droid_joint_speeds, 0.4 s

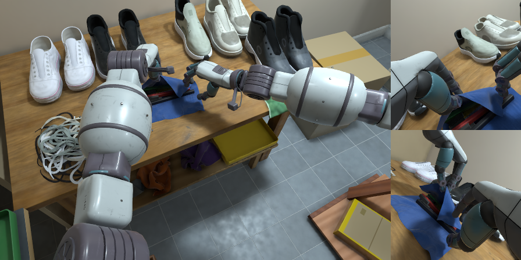R joints 61 31 -62 78 20 -21 42, 874 -61 814, 39 27 -88, 82 33 46, 40, tips 21 28 153, 30 88 155, 6 88 154. L joints 67 16 -45 59 45 -41 6, 956 44 853, 16 -21 -96, -91 34 -23, 0, tips 21 -46 152, 29 -62 154, 7 -61 152. Torso joints 521. Base. Camera 310 221 1495, 50 -25 -83, -43 -90 1

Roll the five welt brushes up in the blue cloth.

[0.00, 0.00, 0.00, 0.00, 0.00, 0.00, 0.00, 0.66, 0.000, 0.000, 0.000, 0.000, 0.000, 0.000, 0.000, 0.000, 0.000, 0.18, -0.15, -0.01, -0.39, 0.13, -0.06, -0.17, 1.00, 0.000, 0.000, 0.000, 0.000, 0.000, 0.000, 0.000, 0.000, 0.000, 0.000, 0.000, 0.000, 0.000]
